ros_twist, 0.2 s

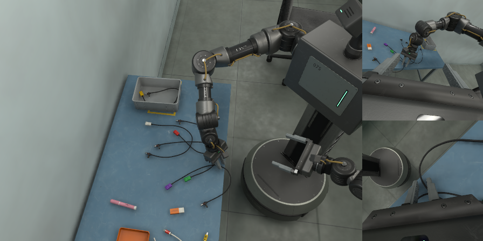R 530 -111 24, -10 39 -92, 97 22 -1, 22. L 421 75 320, 29 -91 -30, -91 -36 22, 110. Camera 1011 307 1342, -30 -46 -83, -80 59 -4

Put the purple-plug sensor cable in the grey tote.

right_twist: {linear: {x: -0.002, y: 0.014, z: -0.032}, angular: {x: 0.00, y: 0.00, z: 0.00}}
right_gripper: {position: 0.022}
left_twist: {linear: {x: 0.000, y: 0.000, z: 0.000}, angular: {x: 0.00, y: 0.00, z: 0.00}}
left_gripper: {position: 0.110}
